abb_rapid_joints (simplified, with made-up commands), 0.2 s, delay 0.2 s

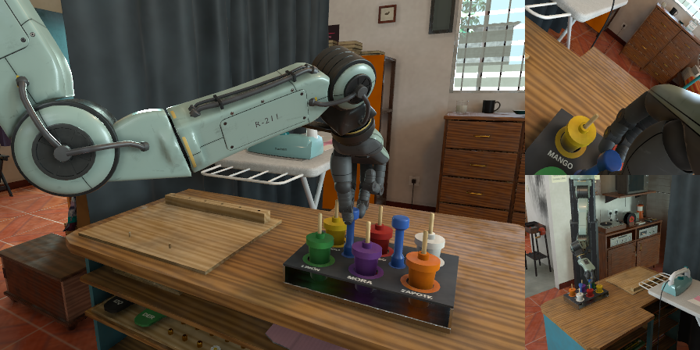R joints 9 17 91 24 -79 -40, 664 3 133, 2 0 -100, 84 54 1, 18, tips 18 36 148, 31 73 150, 8 74 149, -14 50 68. Torso joints 710. Base. Camera 251 -484 349, 42 87 -23, 90 -44 -1
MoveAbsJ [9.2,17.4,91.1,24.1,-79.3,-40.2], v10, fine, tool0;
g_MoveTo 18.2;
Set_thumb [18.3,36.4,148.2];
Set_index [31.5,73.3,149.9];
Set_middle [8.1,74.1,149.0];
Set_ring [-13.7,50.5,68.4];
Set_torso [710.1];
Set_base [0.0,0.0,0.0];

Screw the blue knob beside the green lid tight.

MoveAbsJ [2.1,12.7,97.9,1.8,-72.8,-4.3], v500, fine, tool0;
g_MoveTo 3.3;
Set_thumb [22.5,55.4,143.3];
Set_index [29.4,63.3,146.9];
Set_middle [7.8,67.7,146.6];
Set_ring [-13.7,51.4,67.7];
